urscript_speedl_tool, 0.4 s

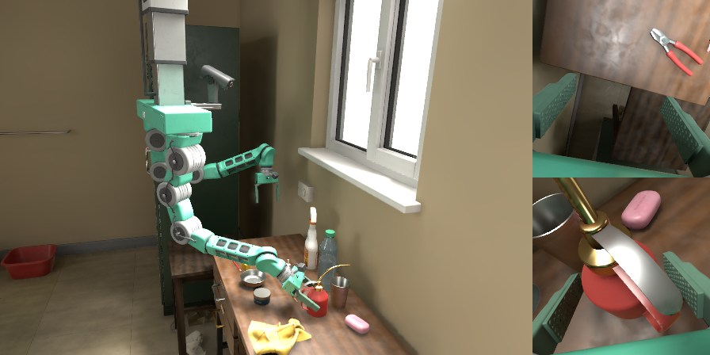R 212 823 1236, 81 56 -20, -24 0 -97, 97. L 22 652 1857, 6 98 -20, -95 -1 -32, 104. Base. Camera 875, 1 28 96, 100 -3 0

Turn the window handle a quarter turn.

speedl(in_tool([0.026, -0.006, -0.143, 0.02, 0.00, -0.01]), a=5) # right
rq_move(16) # right
speedl(in_tool([0.000, 0.000, 0.000, 0.00, 0.00, 0.00]), a=5) # left
rq_move(0) # left
set_base([0.000, 0.000, 0.000])
